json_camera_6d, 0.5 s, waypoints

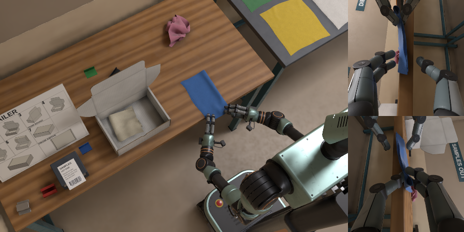R 257 -28 1828, -97 -21 9, 1 -42 -91, 0, tips 0 -6 147, 12 6 147, -12 6 148. L 172 17 1826, 12 -90 42, -3 42 91, 41, tips 0 29 146, 12 -29 146, -12 -28 147. Base. Camera 2476, 6 -37 -93
{"right": {"position": [0.257, -0.028, 1.828], "rotation": [-0.228, 0.881, -0.415, 0.011, -0.424, -0.905], "gripper": 0.000, "thumb": [0.000, -0.006, 0.147], "index": [0.012, 0.006, 0.147], "middle": [-0.012, 0.006, 0.148]}, "left": {"position": [0.172, 0.017, 1.826], "rotation": [0.992, 0.123, -0.030, -0.025, 0.423, 0.906], "gripper": 0.041, "thumb": [0.000, 0.029, 0.146], "index": [0.012, -0.029, 0.146], "middle": [-0.012, -0.028, 0.147]}, "base": [0.000, 0.000, 0.000]}

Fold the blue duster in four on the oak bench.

{"right": {"position": [0.257, -0.028, 1.828], "rotation": [-0.228, 0.881, -0.416, 0.011, -0.424, -0.905], "gripper": 0.000, "thumb": [0.000, 0.019, 0.132], "index": [0.012, -0.011, 0.138], "middle": [-0.012, -0.014, 0.137]}, "left": {"position": [0.176, 0.011, 1.813], "rotation": [0.992, 0.123, -0.029, -0.027, 0.432, 0.902], "gripper": 0.023, "thumb": [0.000, 0.020, 0.146], "index": [0.012, -0.019, 0.146], "middle": [-0.012, -0.019, 0.147]}, "base": [0.000, 0.000, 0.000]}
